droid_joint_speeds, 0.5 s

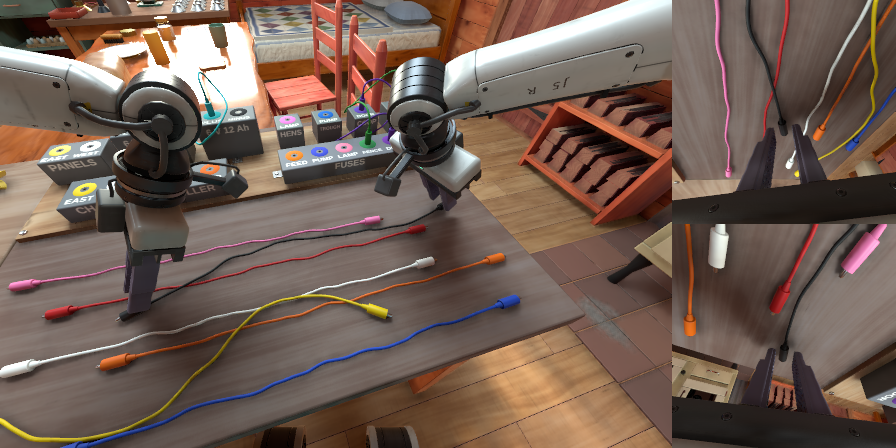R joints 119 21 -123 101 -92 85 -50, 517 -203 34, 30 -44 -85, 83 55 0, 25. L joints 122 38 -123 117 -65 101 13, 315 276 42, -30 43 -85, -82 -57 0, 25. Torso joints 211. Base. Head 0 49. Camera 148 0 378, 66 0 -75, 0 -100 0

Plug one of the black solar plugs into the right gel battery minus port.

[-0.06, 0.02, -0.05, -0.02, -0.07, -0.06, -0.01, 0.81, -0.07, 0.08, -0.07, 0.09, -0.13, -0.08, 0.03, 0.81, 0.000, 0.000, 0.000, 0.000, 0.00, 0.00]
